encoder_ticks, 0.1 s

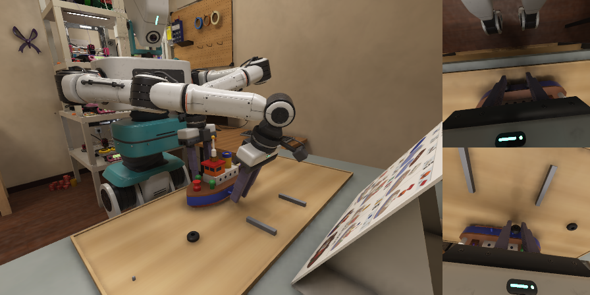R joints 87 -10 -103 23 -67 103 32, 506 -26 865, -41 -2 -91, 2 -100 1, 27. L joints 98 13 -105 119 -95 77 -72, 325 8 861, 10 0 -99, -3 100 0, 55. Torso joints 335. Base. Camera 837 -449 1161, -65 70 -29, 74 67 -3
3036,1930,873,2308,1283,3221,2414,27,3163,2195,854,3402,966,2919,1228,55,335,0,0,2048

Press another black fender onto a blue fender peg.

3022,1908,872,2269,1281,3223,2396,0,3163,2195,854,3401,966,2918,1227,55,335,0,0,2048
